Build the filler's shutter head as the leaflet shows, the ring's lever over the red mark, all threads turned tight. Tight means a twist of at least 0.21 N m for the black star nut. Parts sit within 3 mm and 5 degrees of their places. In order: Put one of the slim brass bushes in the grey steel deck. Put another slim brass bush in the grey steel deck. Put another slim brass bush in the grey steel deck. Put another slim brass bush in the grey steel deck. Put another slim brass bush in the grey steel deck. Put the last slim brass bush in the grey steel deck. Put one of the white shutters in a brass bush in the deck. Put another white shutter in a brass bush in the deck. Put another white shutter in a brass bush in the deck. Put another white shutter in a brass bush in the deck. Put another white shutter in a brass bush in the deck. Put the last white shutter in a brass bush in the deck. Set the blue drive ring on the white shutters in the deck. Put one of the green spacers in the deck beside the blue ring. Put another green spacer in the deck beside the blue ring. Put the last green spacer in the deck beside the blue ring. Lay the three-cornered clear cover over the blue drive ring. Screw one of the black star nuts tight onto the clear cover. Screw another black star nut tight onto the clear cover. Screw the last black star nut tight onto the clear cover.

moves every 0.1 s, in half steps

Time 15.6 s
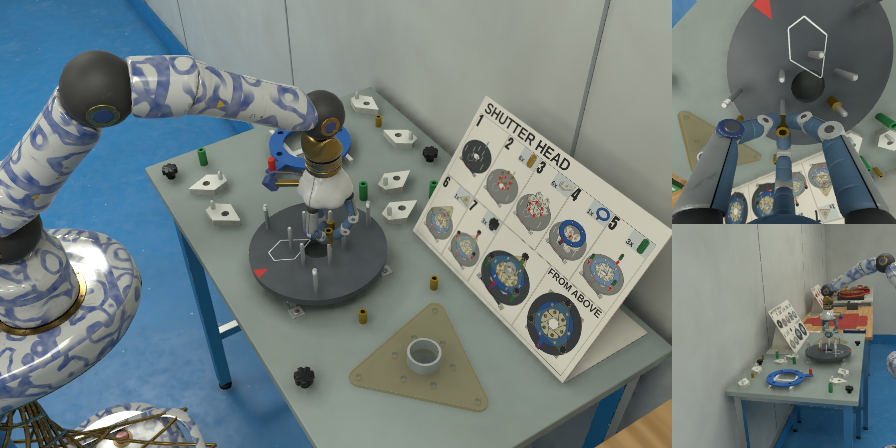C543 R487719476498600501553500585009t500487646i509505647m487507646e420623447

R500512500
R500514500
R500518500
R500522500
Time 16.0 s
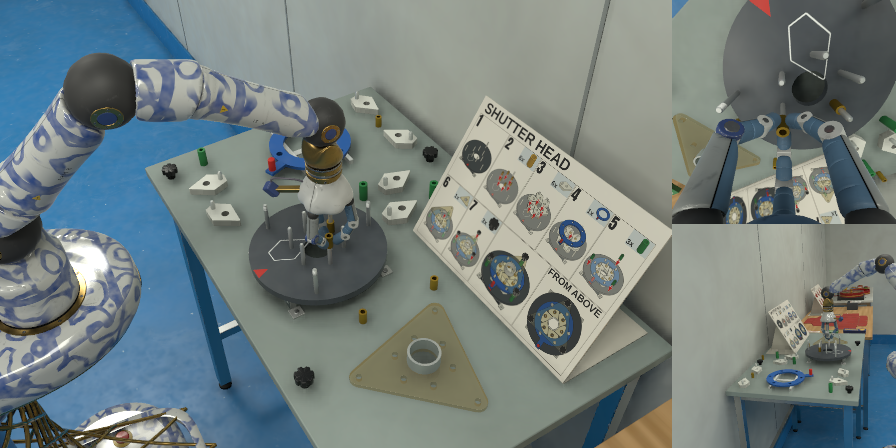C543 R487723476499600501553500585009t500487646i509505647m488507646e421624447

R500528500
R500532500
R500534500e512512495
R500534500e513514494
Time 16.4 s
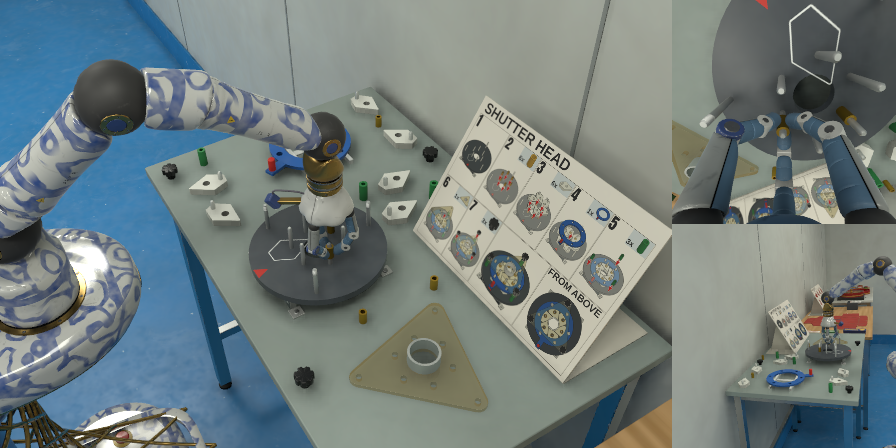C543 R487730476498600501553500585009t500487646i509505647m488507646e423626447

R500526500
R500520500t500505498i491497496m508496496
R500512500t500502500i497499499m503498499
R500506500t500499500i501500500m499500500
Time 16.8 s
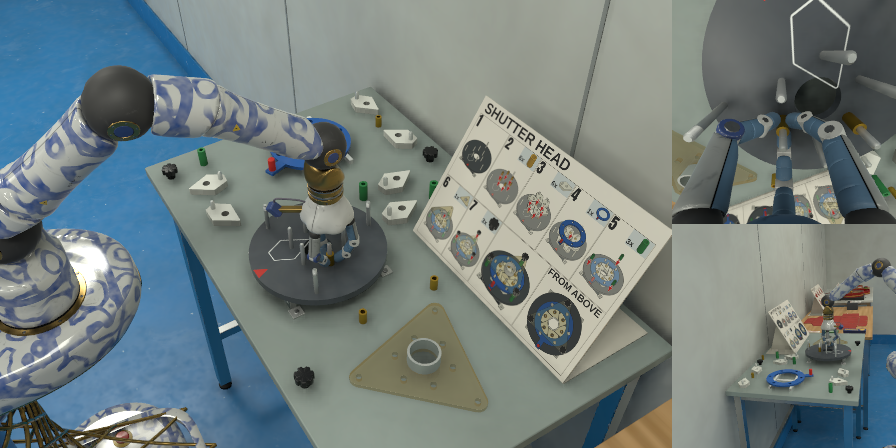C543 R487734476499600501553500585010t500486646i510505647m487507646e425628446

Ri501501500m499501500
Rt500498499i501501499m499501499
Rt500498500i502501500m498501500
Rt500494500i506504500m495503500
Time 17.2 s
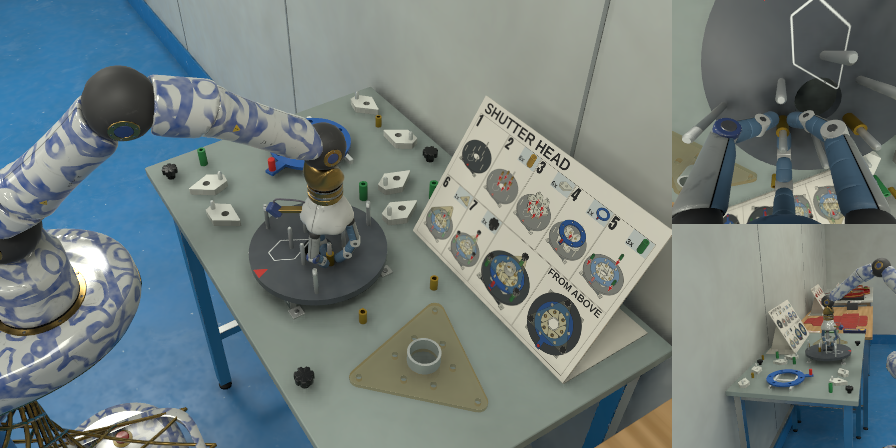C543 R487734476499600501553500585015t500484646i512507647m485509646e425629446

Ri508505500
hold
R500498500i503502500
R500484500
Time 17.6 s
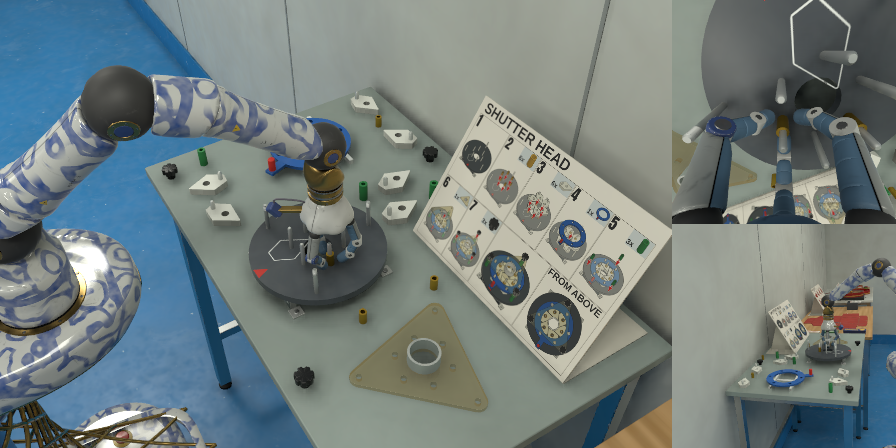C543 R487734476499600501553500585026t500479646i518511647m481511646e425628446

R500466500t500499501
R501440498
R502424494500504500500i501500500
R510430482500514500500
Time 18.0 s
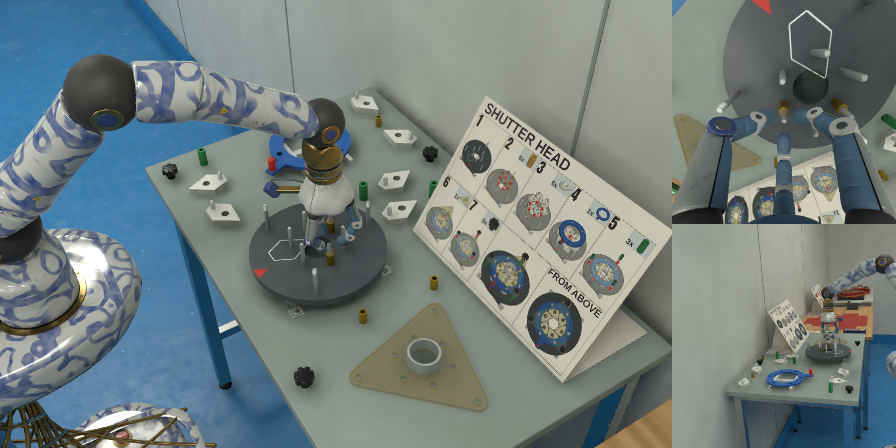C543 R487720476499600501555500584027t500478647i519511647m481511646e421624446

R517450468500528500500
R528478452499556502500
R534498440497580501500
R539514431498592499500
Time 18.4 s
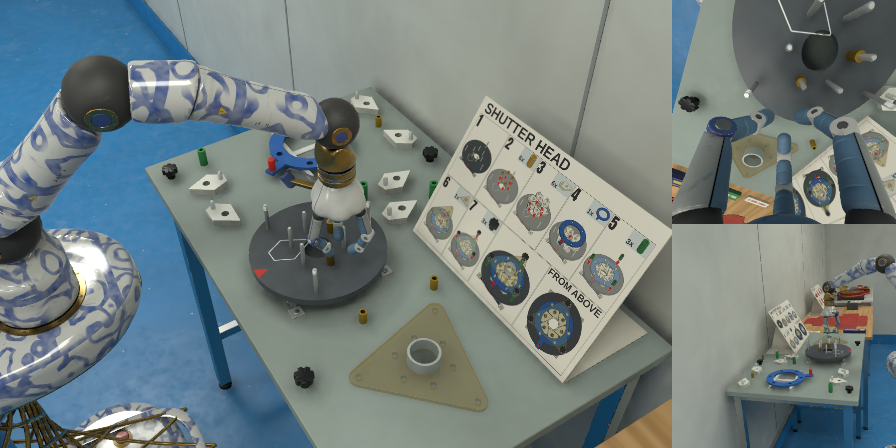C543 R493717465499600500586501551028t500478647i519511647m481511646e420624445

R541520427498592499500
R535526438498580499500
R526532454498566499500
R516544470499540497500
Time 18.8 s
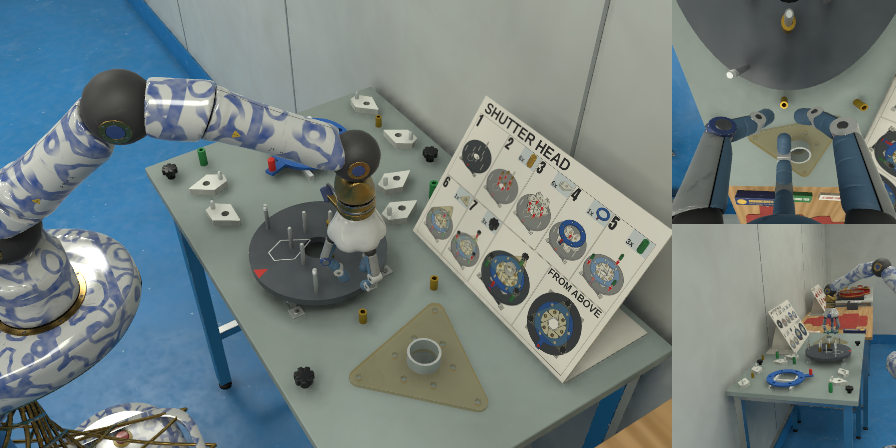C543 R500722454499600500600501502028t500478647i519511647m481511646e425629445

R513552479e519524485
R506544489e515518486
R501526496e508510494
R500512500e504504501
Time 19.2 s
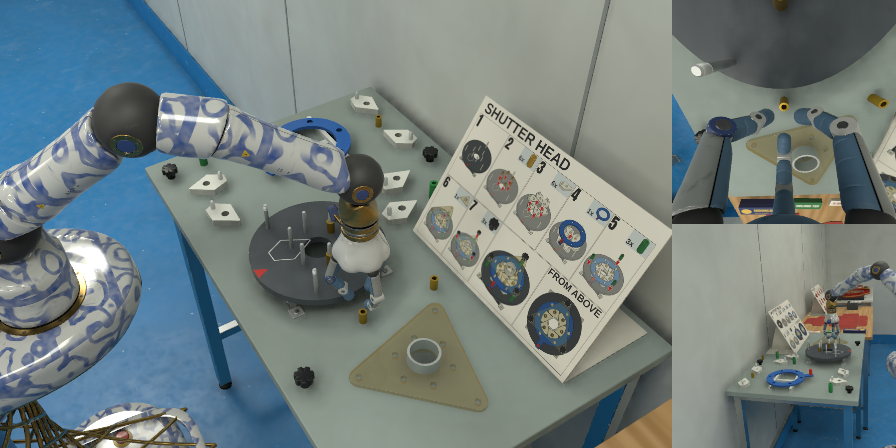C543 R501731451500600500600500496028t500478647i519511647m481511646e429633443

R500504500
hold
hold
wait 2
R499512502
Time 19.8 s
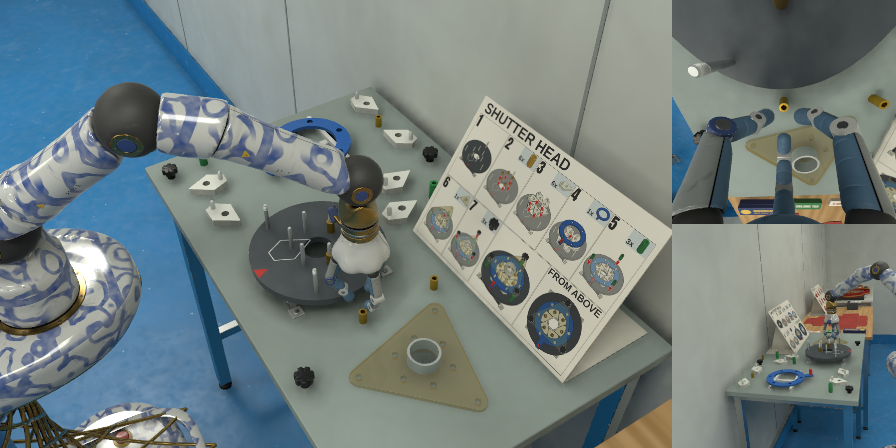C543 R501731451500600500600500496028t500478647i519511647m481511646e429633443

R497526501
R497536501
R497540501
R499536502
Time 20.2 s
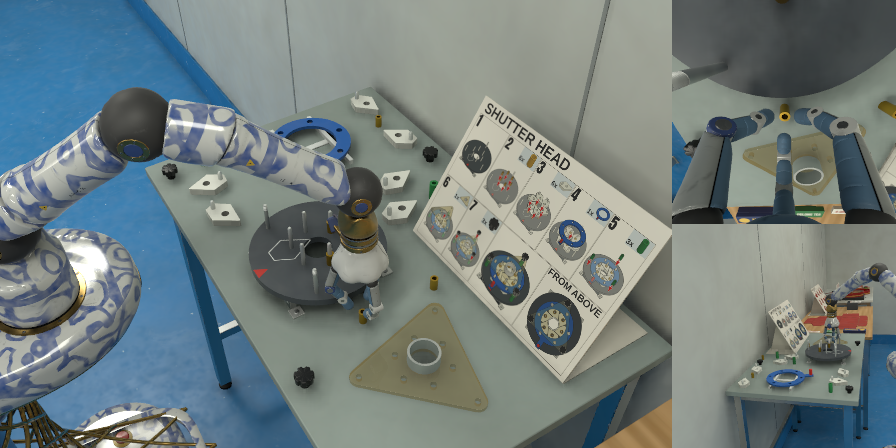C543 R501738451500600500600500496028t500478647i519511647m481511646e431635443

R500530500t500503500i497499500m502499500
R500524500t500506500i495498500m504498500
R500518500i495497500m504498500
R500510500t500506500i495497500m504498500
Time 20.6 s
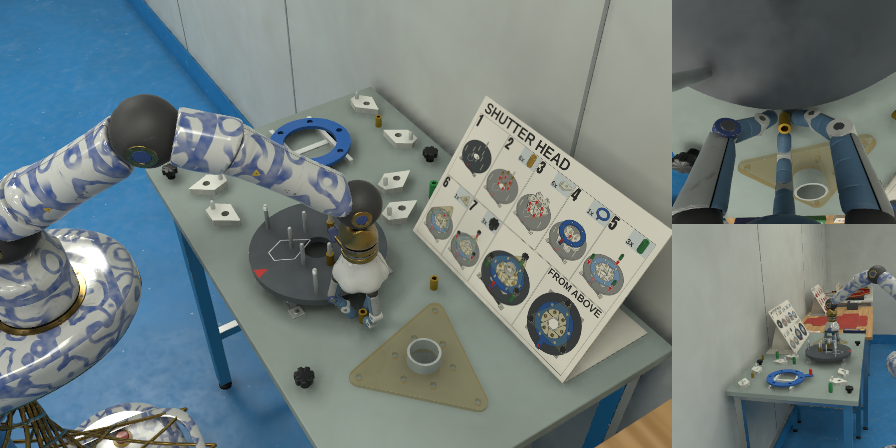C543 R501744451500600500600500496019t500483647i515509647m484510646e432638443

Rt500506500i495497500m504497500
Rt500506500i495497500m504497500
R500500500t500506500i495497500m504497500
Rt500503498i496497497m503498498
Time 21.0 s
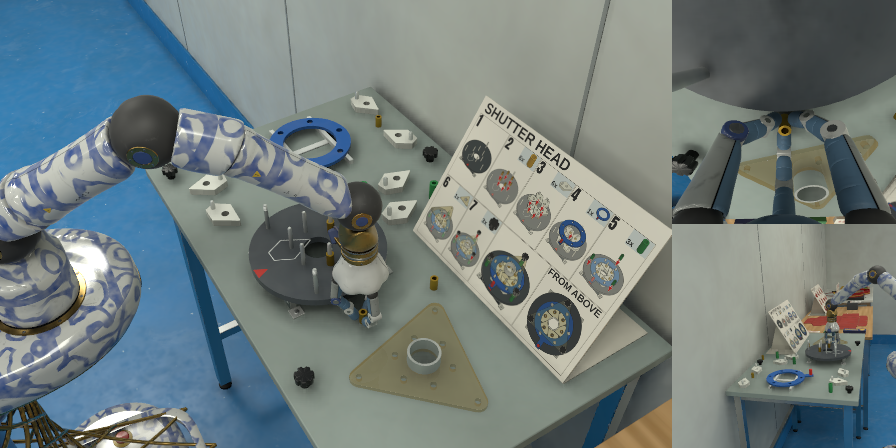C543 R501744451500600500600500496011t500488648i512507648m487508647e433638443

Rt500506496i492495494m508496495
R500498500t500508494i488493492m512493492
R500484500m512494493
R499464502t500508496i490494494m511494494
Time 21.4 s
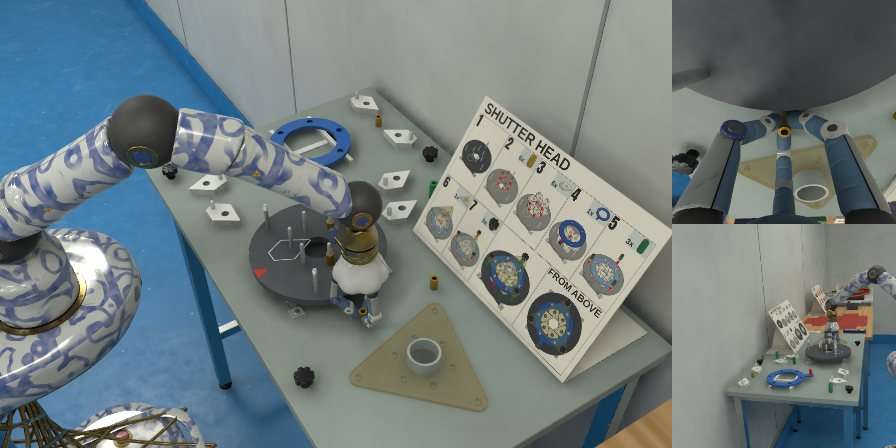C543 R501744451500600500600500496009t500489646i511506646m487507646e432637443

R497434510
R494410523i490495495
R489406553
R482414580
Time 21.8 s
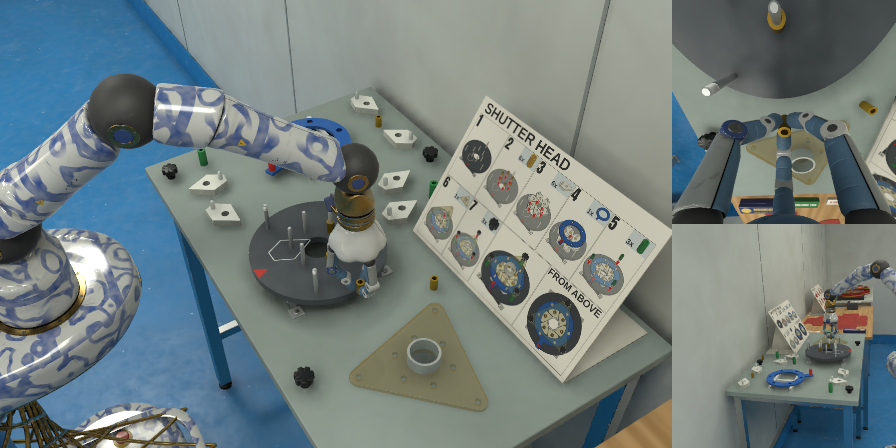C543 R500726457501600500600499496009t500489646i511506646m487507646e426630446

R479426598
R477436602
R480448594501500503500
R483464579
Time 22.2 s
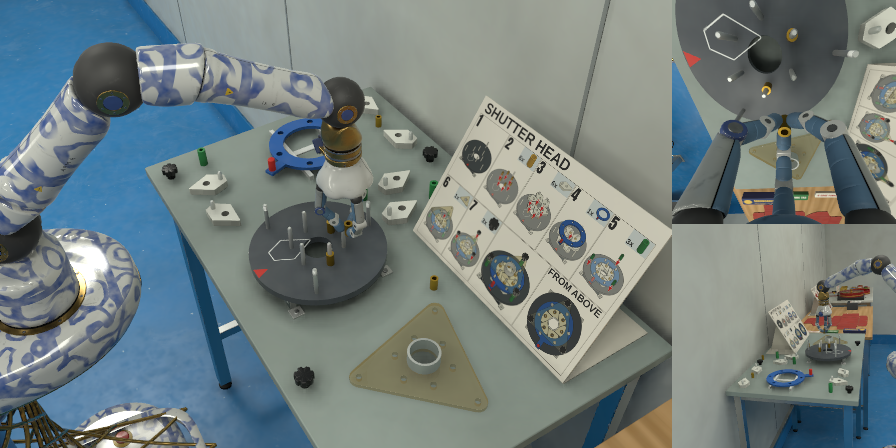C543 R496714475501600499600499496009t500489646i511506646m487507646e421624455

R488496557
R492526537
R496534520
R500524506
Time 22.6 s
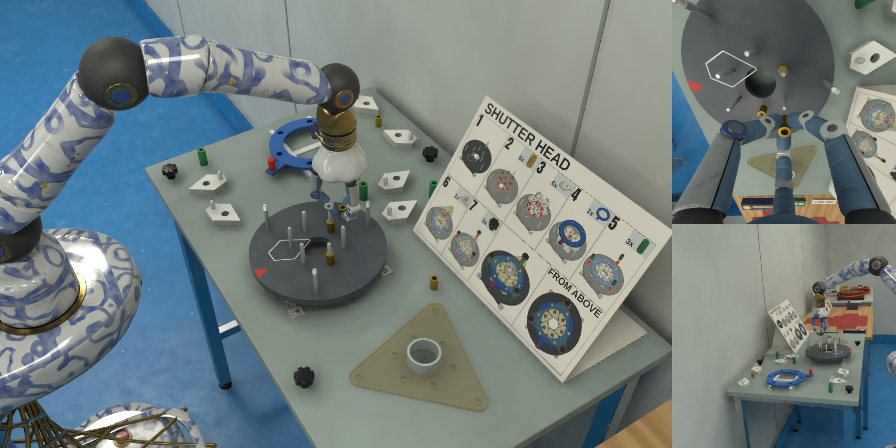C543 R493714486499600500600501496009t500489646i511506646m487507646e422625459

R500512500
hold
hold
R500500500
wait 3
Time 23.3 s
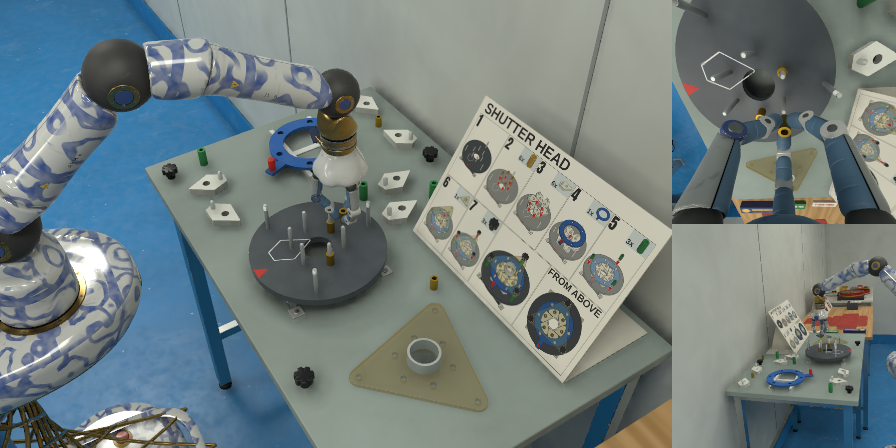C543 R493717487500600500600500496009t500489646i511506646m487507646e423626459

R497506501497500501500
R497510503496500501500i490496495
R497512503496500501500e506506500
R499512502
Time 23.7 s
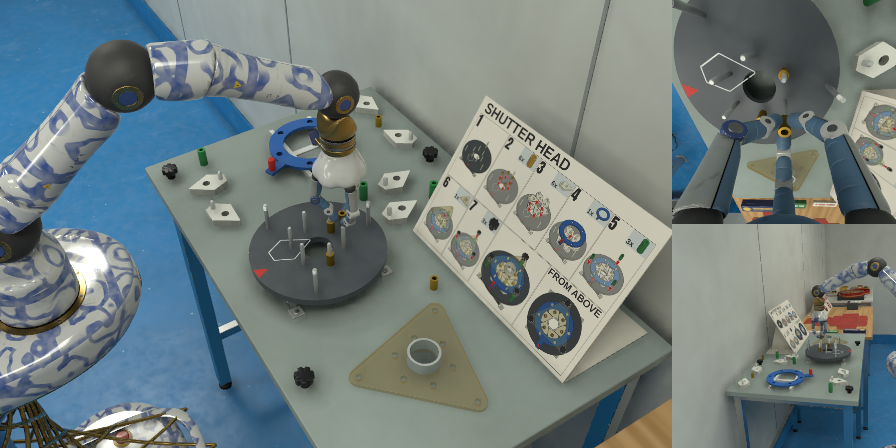C543 R493719487499600497600501496009t500490646i510506646m487507646e423627460

R501514498
R500514500
R498518499
R500522500
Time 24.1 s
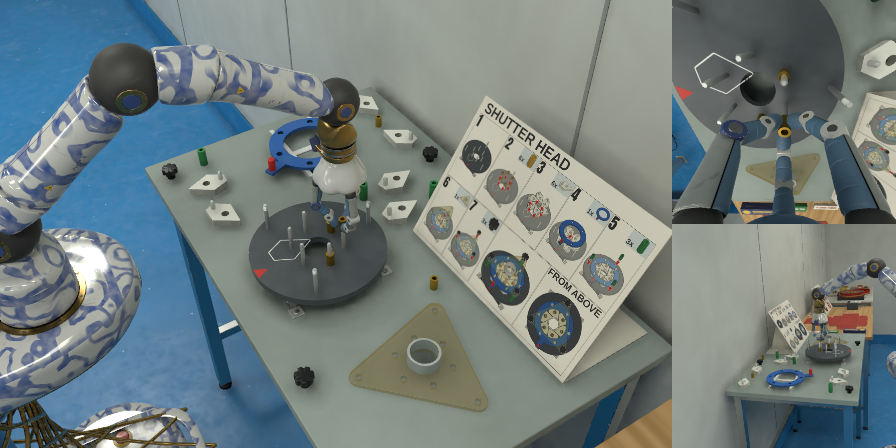C543 R493723487499600497600501496009t500490646i510507646m487507646e424628460

R500528500
R500532500
R500532500m512495494
R500532500
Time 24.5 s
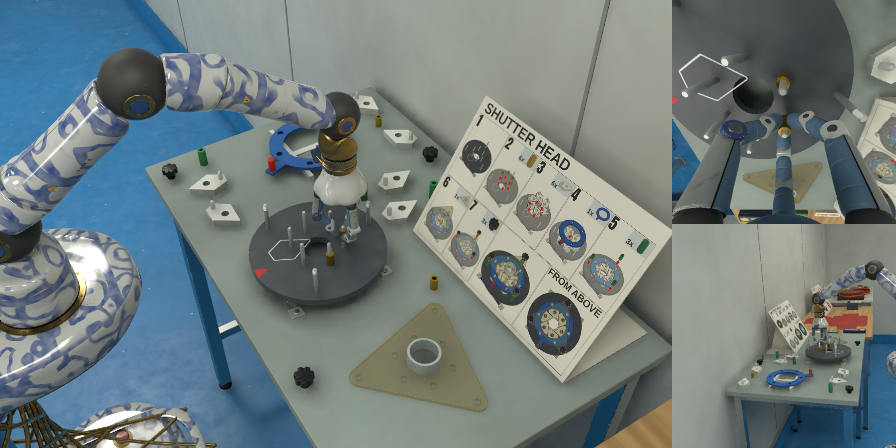C543 R493729487499600497600501496009t500490646i510507646m487507646e426630461

R500528500
R500520500t500505497i492497496m509496495
R500512500t500502499i497499499m503499499
R500508500t500499500i501500500m499500500
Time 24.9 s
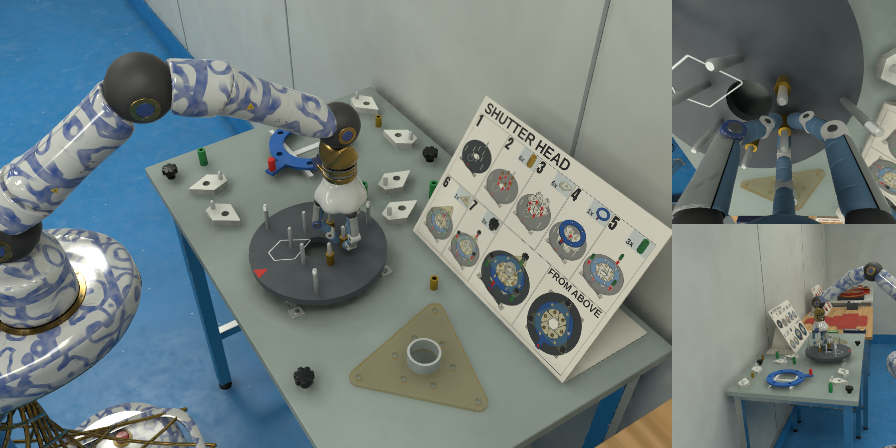C543 R493733487499600497600501496010t500489646i511507646m486508646e428632461

Rt500499500i501501500m499500500
Rt500498500i502501500m499501500
Rt500498500i502501500m498501500
Rt500493500i505503500m495503500
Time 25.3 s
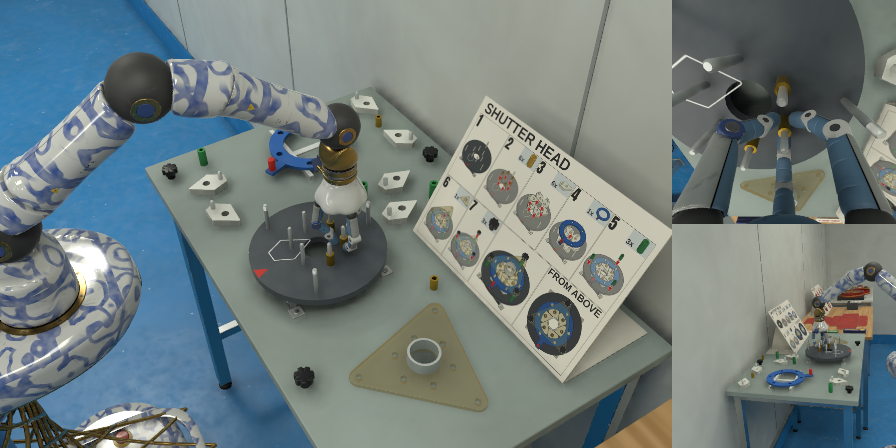C543 R493734487499600497600501496015t500486646i513508646m484509646e428632461

Rt500492500i506503500
Rm498502500
R500496500
R500484500
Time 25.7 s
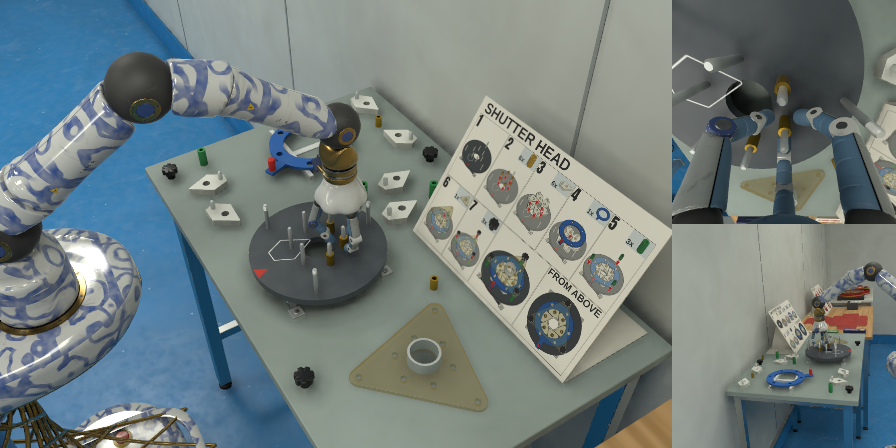C543 R493733487499600497600501496026t500479646i518511646m481511647e428632461

R500466500m500499500
R500438500
R499416497
R499418497502500501500
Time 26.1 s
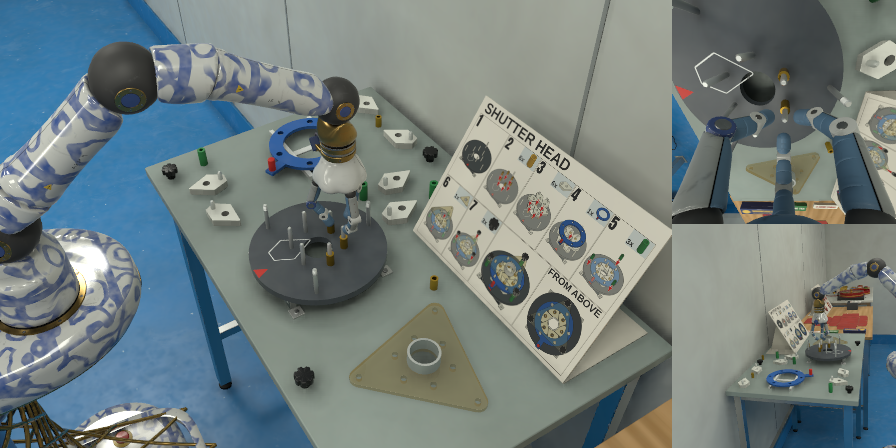C543 R493722487499600497600501496026t500479646i518511646m481510646e424628460

R500430500504500499500t500499500m500501500
R500452500
R500470500503500499500
R500486500
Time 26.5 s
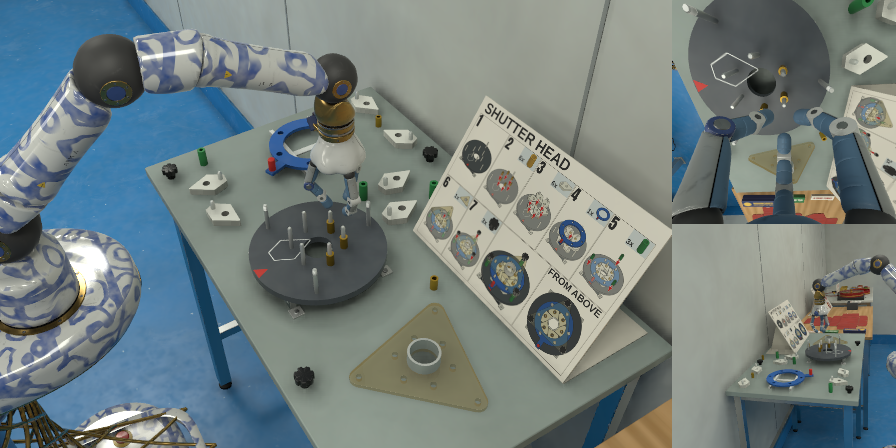C543 R493710487500600500600500496027t500478646i518511646m481511647e421624459

hold
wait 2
B502503497
B510512488
B520524476
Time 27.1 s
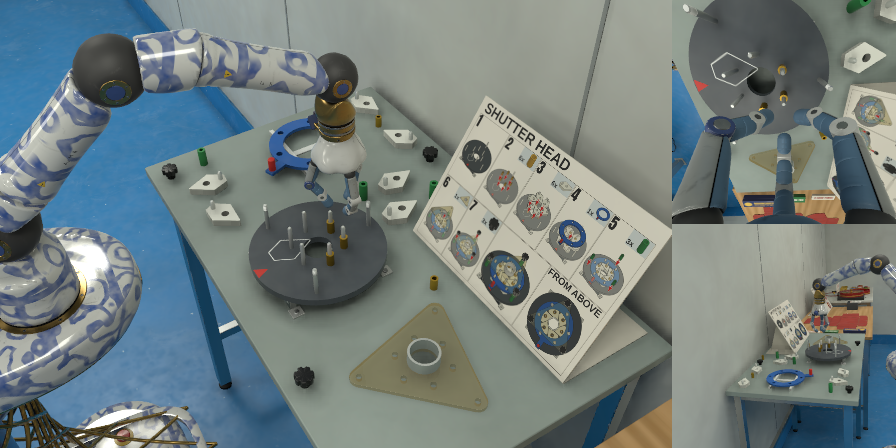C543 R493710487500600500600500496027t500478646i518511646m481511647e421624460

B529534465
B535541459
B536542458
B532537462
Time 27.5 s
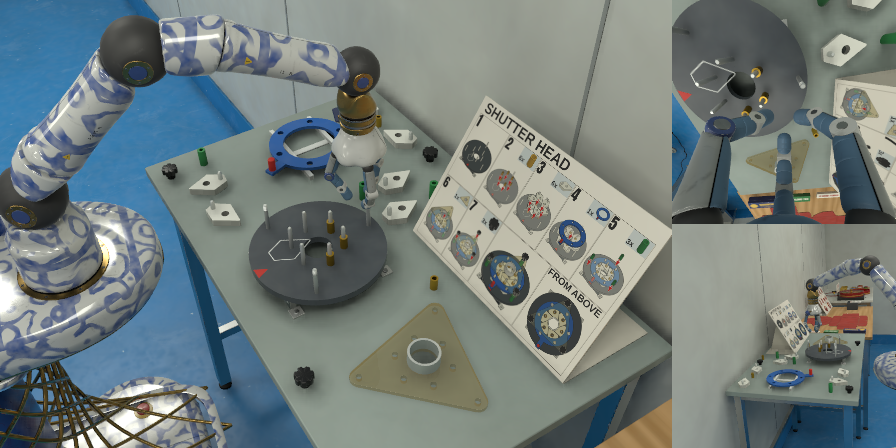C543 R503710492500600500599500484027t500478646i518511646m481511647e427624473

B525529469
B515518481
hold
hold
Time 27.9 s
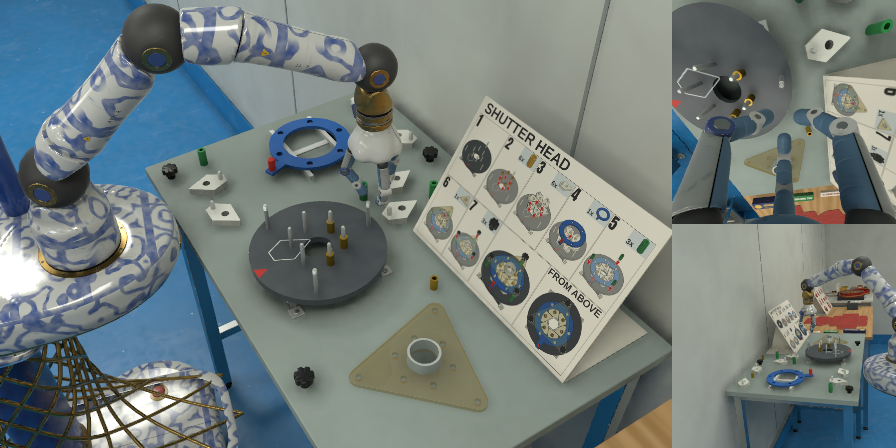C543 R508710493500600500597500478027t500478646i518511646m481511647e432624479

hold
hold
hold
hold
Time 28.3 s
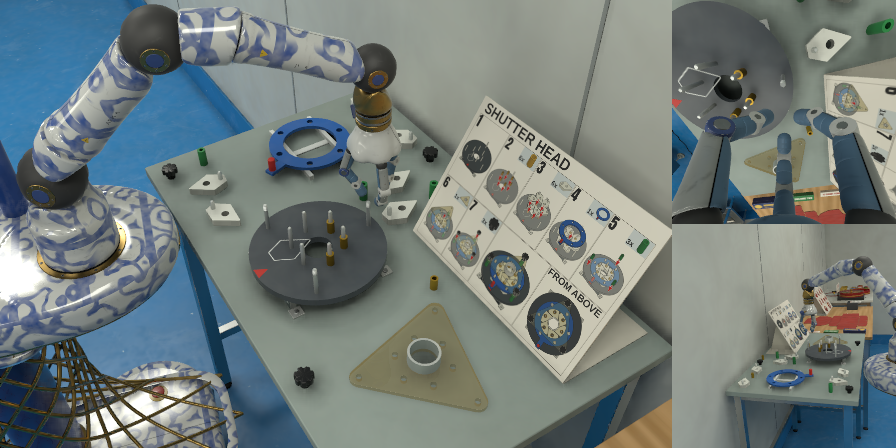C543 R508710493500600500597500478027t500478646i518511646m481511647e431624479

R509504490
R523508480498500499500
R544518462
R561524448497500497500
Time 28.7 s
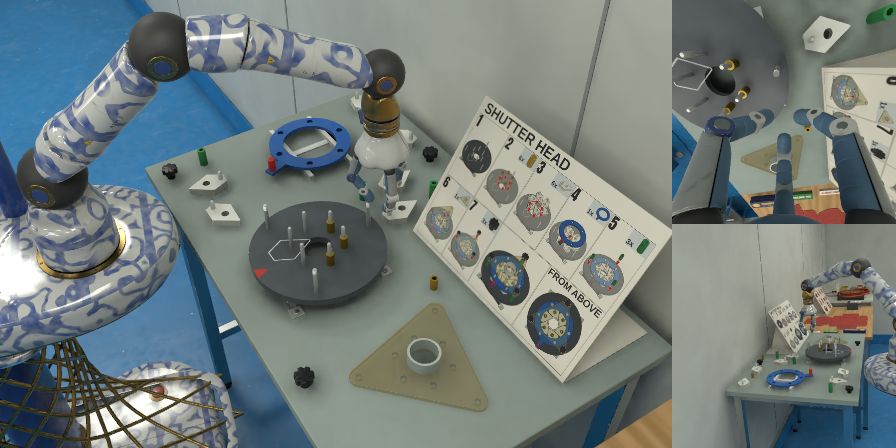C543 R511711490500600499598500478027t500478646i518511646m481511647e435628478

R574532434497500497500
R579534431495500496500
R571540437495500496500
R559548448
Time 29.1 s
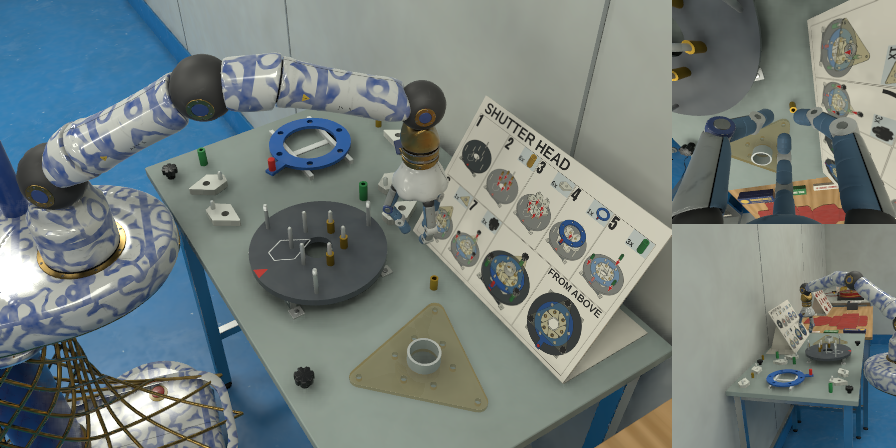C543 R528719475501600497597498478027t500478646i518511646m481511647e447644474

R539552464497500497500
R521552481
R509540492
R503524497
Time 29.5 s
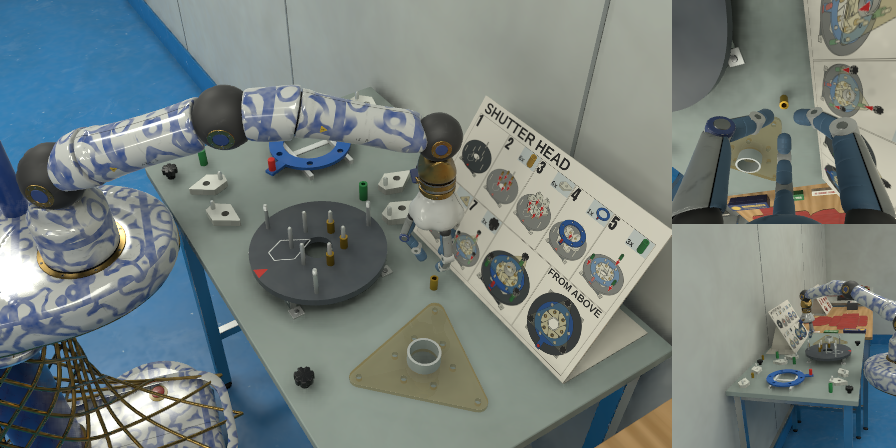C543 R534729470502600495597497478027t500478646i518511646m481511647e452654473

R501510498
R500504500
hold
hold
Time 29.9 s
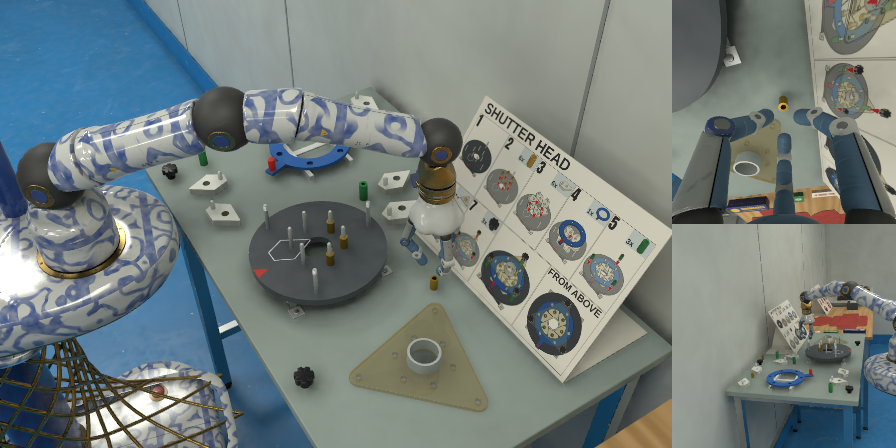C543 R534731470503600495597496478027t500478646i518511646m481511647e452654473

hold
R499512502
R499526502
R497538501
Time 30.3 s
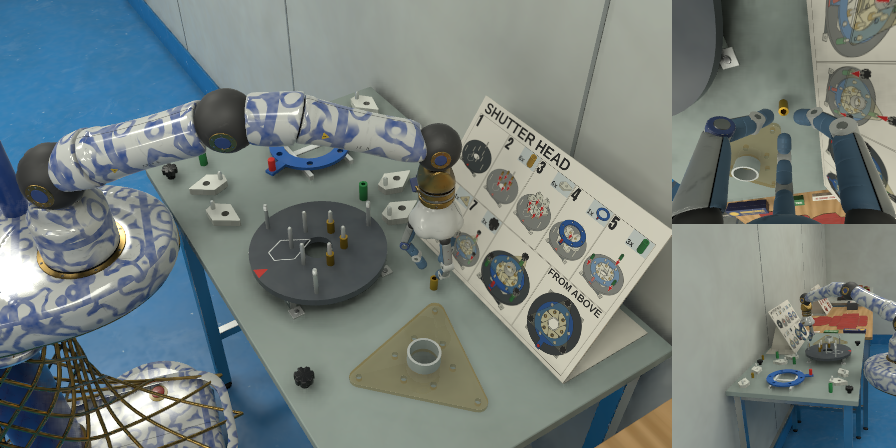C543 R534734470503600495597496478027t500478646i518511646m481511647e452655473

R498540499
R500536500
R500532500t500502500i498499500m502498500
R500526500t500504500i496498500m504497500
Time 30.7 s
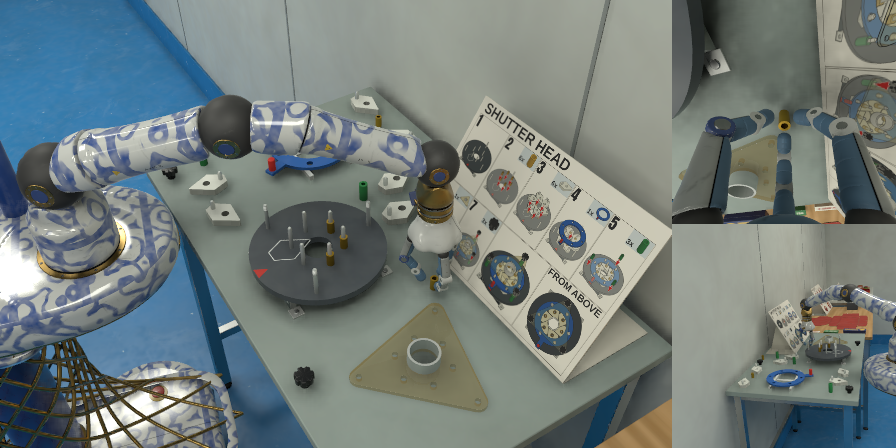C543 R534743470503600495597496478025t500479646i518510647m482511647e454658473

R500518500t500504500
R500510500t500504500i496497500m504497500
Rt500504500i496497500m504497500
Rt500504500i496497500m504498500
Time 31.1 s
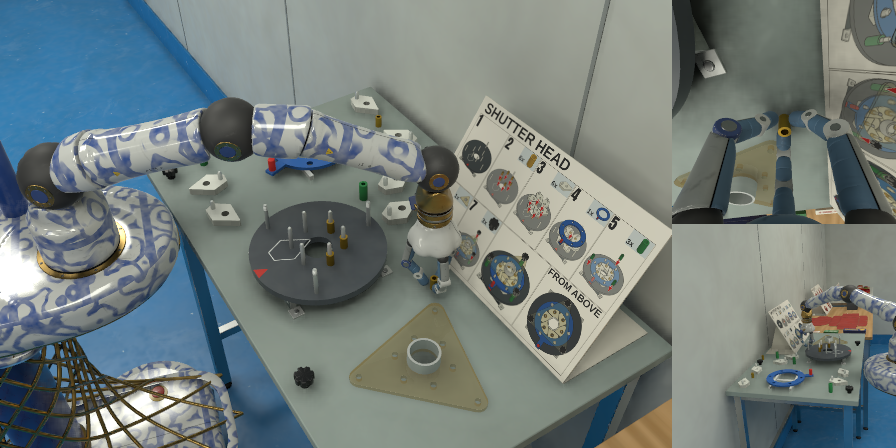C543 R534745470503600495597496478016t500484646i514508647m486508647e454659473

Rt500504500i495498500m505498500
Rt500504500i497499500m505498500
Rt500501499i497498498m503498498
R500498500t500504497i493496495m507496495
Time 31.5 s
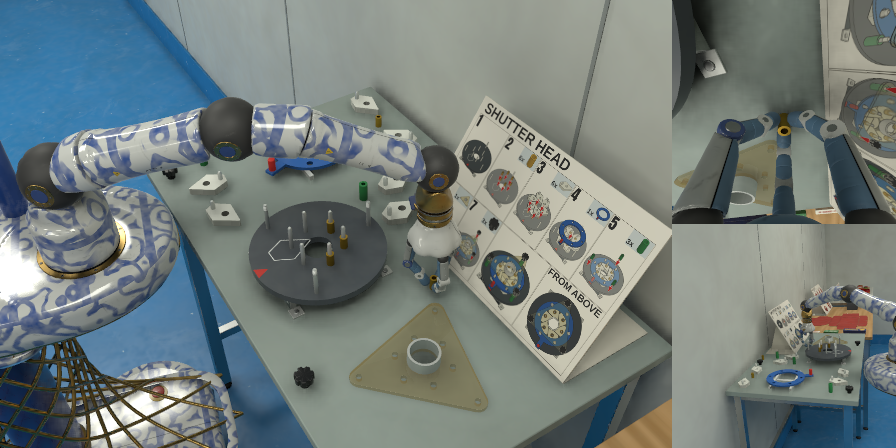C543 R534744470503600495597496478011t500486647i512506647m488506647e454659473

R500486500t500507496i488494493m511494493
R497466501t500508496
R489438503
R476416503m511494494
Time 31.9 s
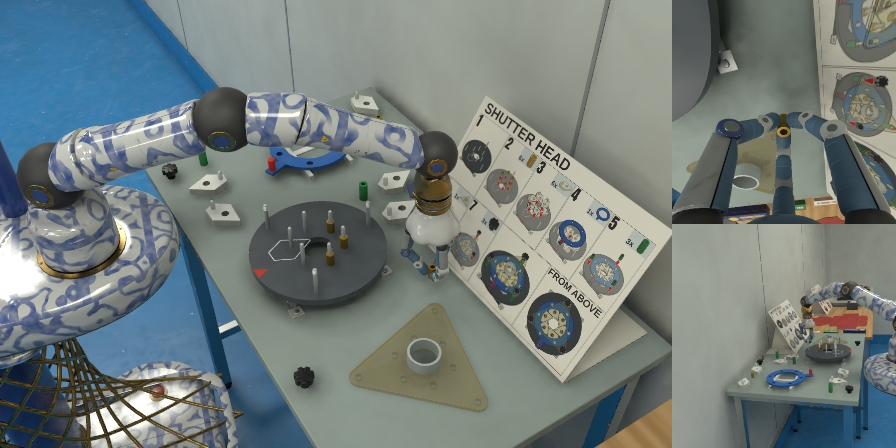C543 R532735470503600495597496478009t500487646i511505646m489506646e452655473

R448416506
R417430509501500503500
R398444511e420390489
R389452512
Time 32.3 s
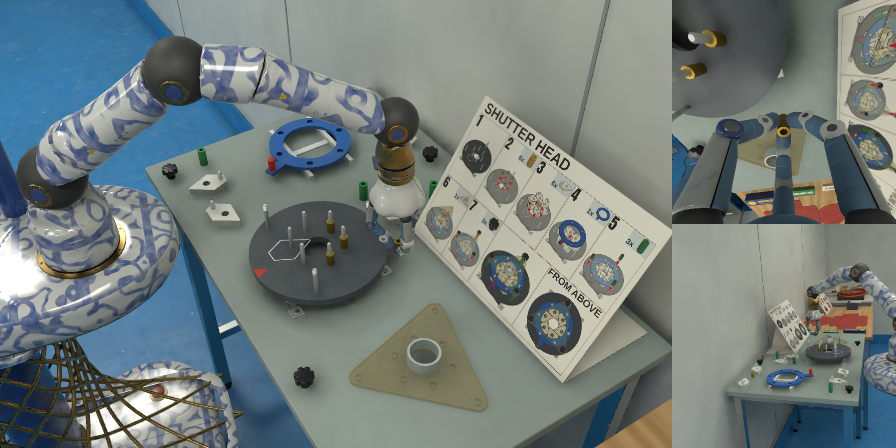C543 R514721472503600496597496478009t500487646i511505646m489506646e439633472

R387458512501500503500
R387460512
R389460512503500503500
R394462510
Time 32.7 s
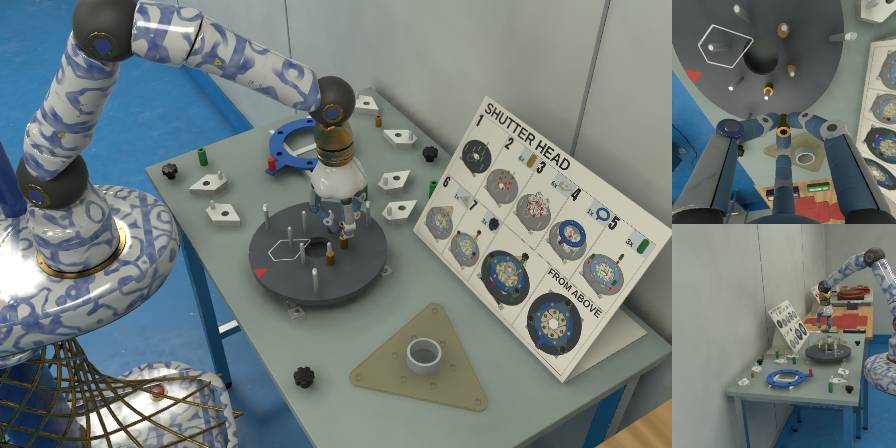C543 R491713475503600497597496478009t500487646i511505646m489506646e419615473

R406472510
R422486508
R446512505
R465534503
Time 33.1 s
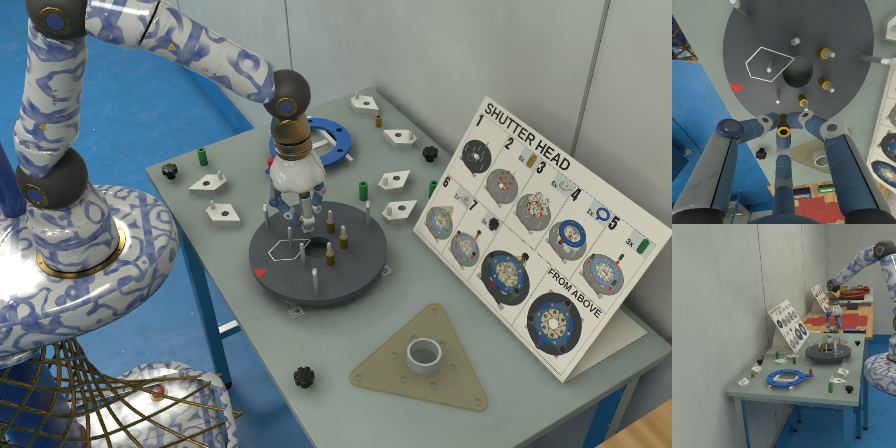C543 R476712476503600497597497478009t500487646i511505646m489506646e405608475

R485534501
R496524501
R500512500
hold
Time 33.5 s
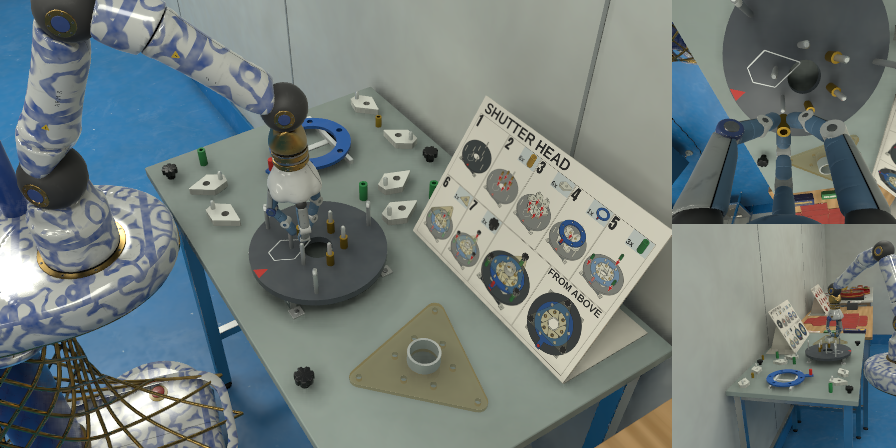C543 R475717476502600497597497478009t500487646i511505646m489506646e407608475

R500500500
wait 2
R497506501
R497514501499500502500
R499516502
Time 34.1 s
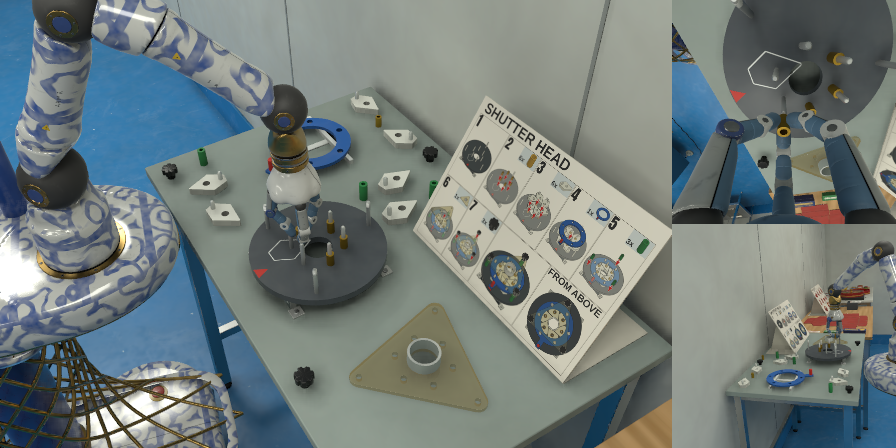C543 R474718477502600497597498478009t500487646i511505646m489506646e407609475

R502514501
R500512500
R500514500
R500518500
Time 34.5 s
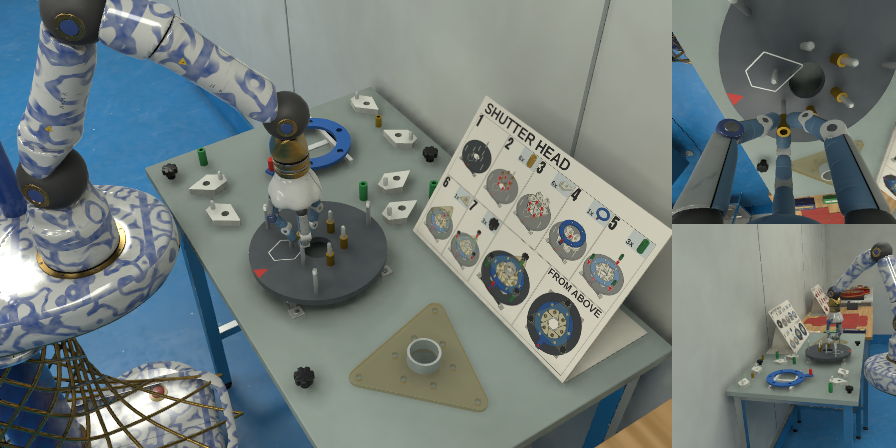C543 R475721477501600497597498478009t500487646i511505646m489506646e409609475

R500522500
R500526500
R500532500
R500534500
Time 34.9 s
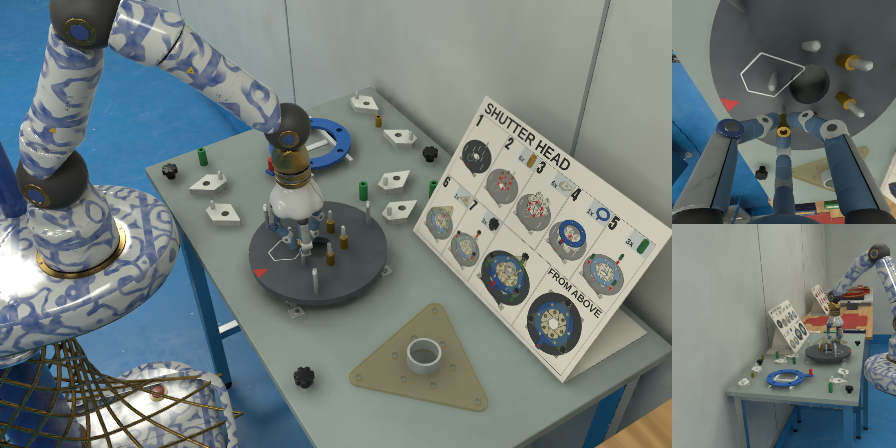C543 R475726477501600497597498478009t500487646i511505646m489506646e413611474

R500532500
R498528499
R500520500t500505497i492497496m509495495
R500512500t500502499i497499499m503498499
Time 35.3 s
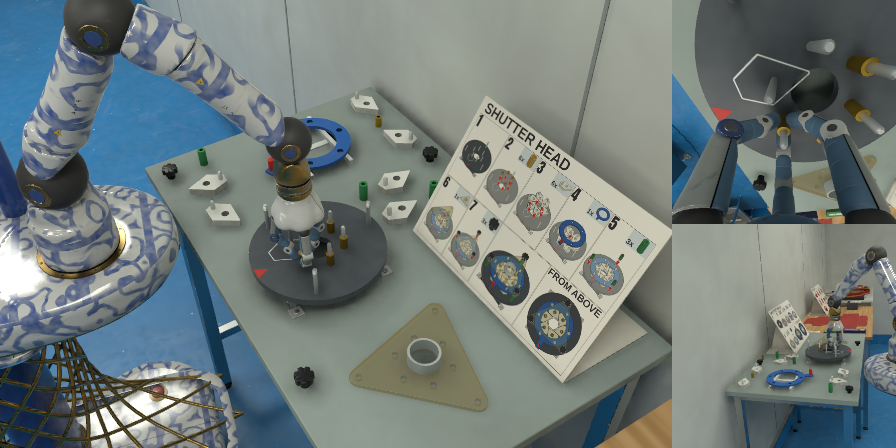C543 R475733477501600497597498478009t500487646i511506646m489506646e416613474

R500506500t500499500i501500500m499500500
Rt500499500i501501500m499501500
Rt500498500i502501500m499501500
Rt500498500i502501500m498501500
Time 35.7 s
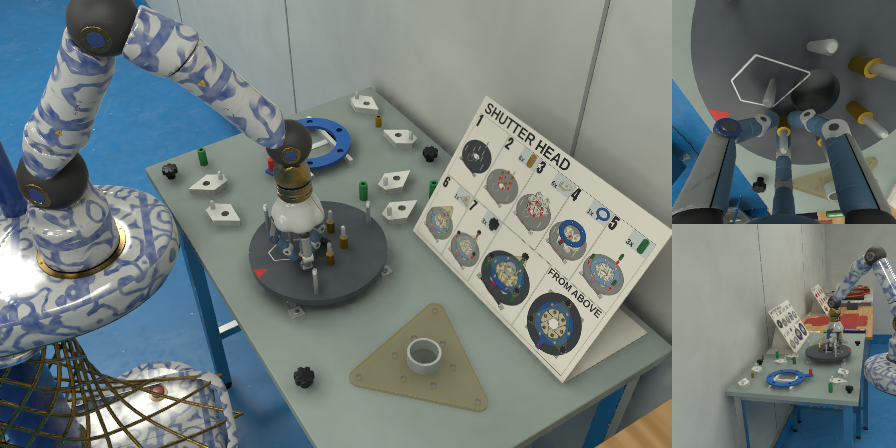C543 R475734477501600497597498478013t500485646i513506646m487507647e417613474

Rt500494500i505503500m495503500
Ri505504500m495503500
Rm496503500
R500498500t500499501
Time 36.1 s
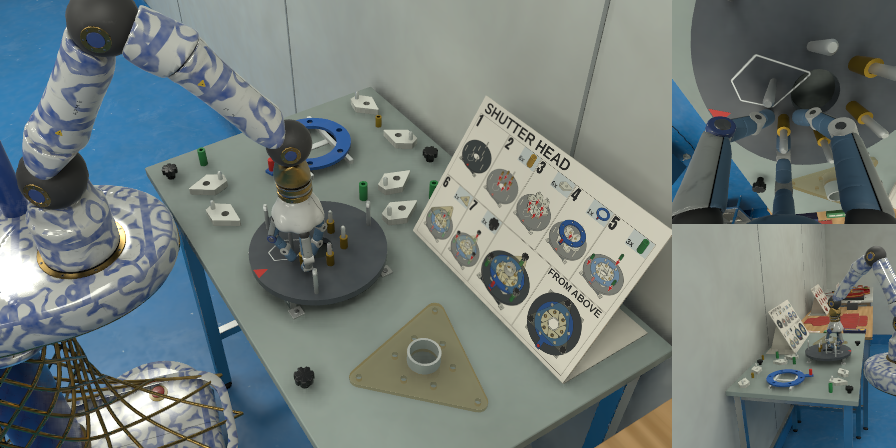C543 R475734477501600497597498478025t500479646i518510646m482510647e417613474

R500484500
R500464500
R503434503
R510412509t500501500m501500500
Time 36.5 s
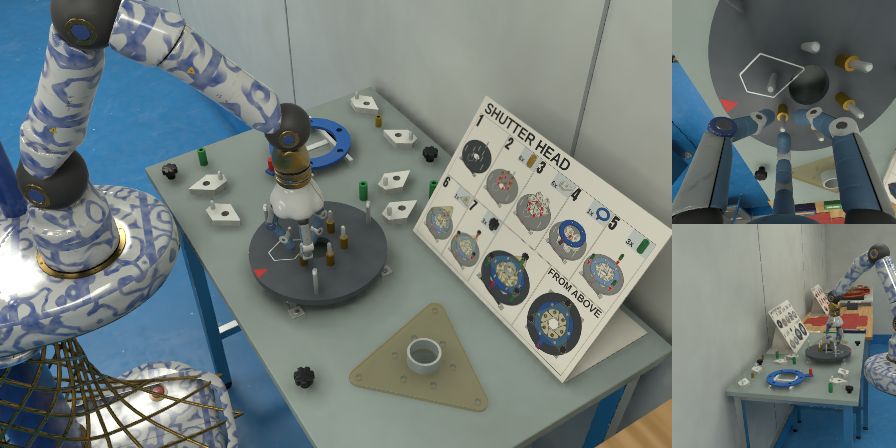C543 R475726477501600497597498478026t500479647i518511646m481511647e412611475

R531420529504502495500t500504498i496497498m505497498
R555446551509504490500t500501500i499499500m502499500
R578476571513504487500t500504499i496498499m505497498e532516500
R587496581514506488500t500499501i501501501m499501501
